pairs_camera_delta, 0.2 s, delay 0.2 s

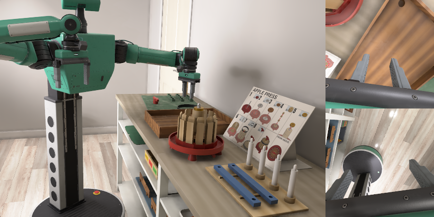R -333 -95 1114, -5 97 26, -64 17 -75, 110. L 130 -68 1549, -4 97 25, -67 -21 71, 40. Base. Camera 530, 5 -97 -26

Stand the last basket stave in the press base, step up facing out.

R: position x=+0 y=+0 z=+0 | L: position x=+9 y=-29 z=+126 rotation rx=+0.6 ry=-8.6 rz=-1.7 | base forward=+0 left=+0 turn_left=+0.0
